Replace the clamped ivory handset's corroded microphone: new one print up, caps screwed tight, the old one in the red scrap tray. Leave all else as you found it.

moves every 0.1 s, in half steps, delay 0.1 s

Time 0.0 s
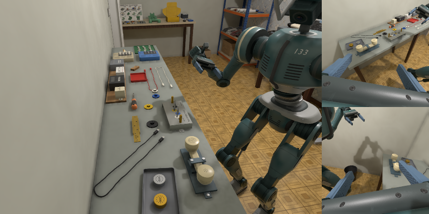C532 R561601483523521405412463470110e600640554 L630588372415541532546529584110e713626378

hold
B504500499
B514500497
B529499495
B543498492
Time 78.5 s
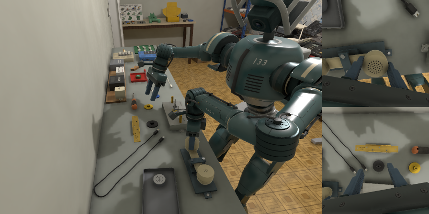C532 R485618458469594486459500591058e506590537 L531644407499600500523500597056e565580340

Re500500500 L500500500500498500500
hold
hold
hold
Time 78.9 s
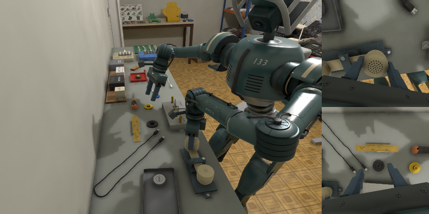C532 R485618458468594486459500591058e506590537 L531644407499600500527500596056e565580340

hold
L501500498500496500520
hold
hold
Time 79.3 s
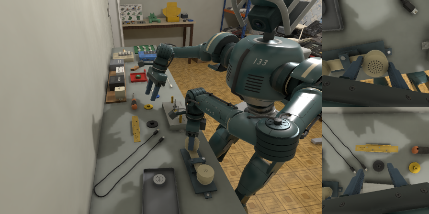C532 R485618458468594486459500591058e506590537 L531644407499600500526500597065e565580340

hold
hold
hold
L499492502
L499482502
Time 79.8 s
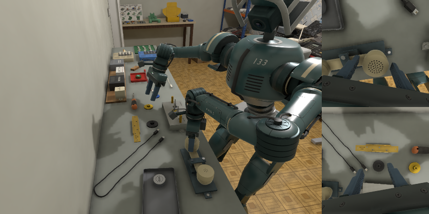C532 R485618458468594486459500591058e506590537 L531644407499600500525500597076e566580339

L502464501
L504452498502498501500
L506446494501492506500
L513448491502486508500
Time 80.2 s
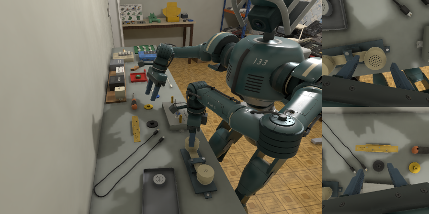C532 R485618458468594486459500591058e506590537 L531638407499600501524500597076e566577339

L519454486504478512500
L525462480505472515500
L528466478505468518500
L528468478505466518500
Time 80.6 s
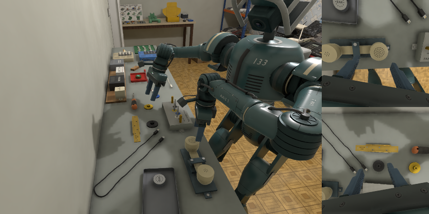C532 R485618458468594486459500591058e506590537 L536628403489599502507499600076e572572334

L530468476505466518500
L528470475505466518500
L527472477504470517500e541480477
L522476481503474514500
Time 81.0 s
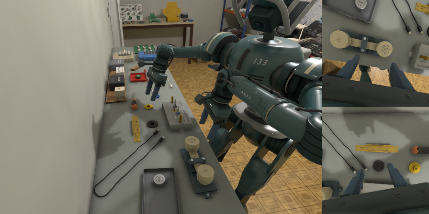C532 R485618458468594486459500591058e506590537 L542621399475597502483493598076e581570327

L516482486503480509500
L510490492503488507500
L505496496501494503500
hold
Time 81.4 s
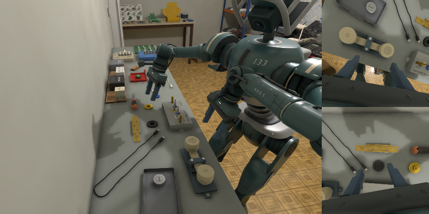C532 R485618458468594486459500591058e506590537 L545618396468595501472490595076e587567324

L500500500
hold
hold
hold
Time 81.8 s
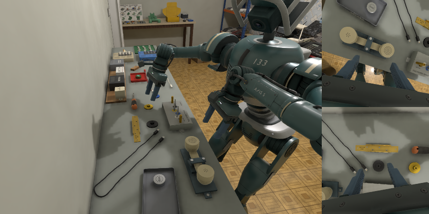C532 R485618458468594486459500591058e506590537 L545618396468595500471490595076e587567324

hold
hold
hold
hold
